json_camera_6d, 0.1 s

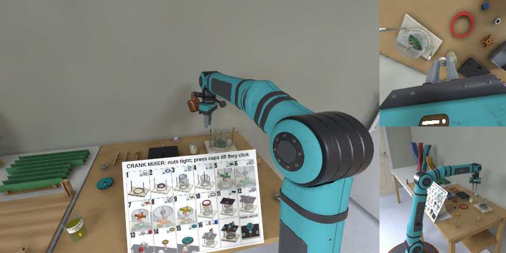R 93 -12 885, 1 89 46, -56 39 -73, 18. Base. Camera 1393, -1 -88 -47
{"arm": {"position": [0.093, -0.012, 0.885], "rotation": [0.829, 0.255, -0.497, -0.559, 0.387, -0.733], "gripper": 0.018}, "base": [0.000, 0.000, 0.000]}

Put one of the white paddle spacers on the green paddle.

{"arm": {"position": [0.153, -0.035, 0.917], "rotation": [0.824, 0.257, -0.504, -0.566, 0.392, -0.725], "gripper": 0.011}, "base": [0.000, 0.000, 0.000]}
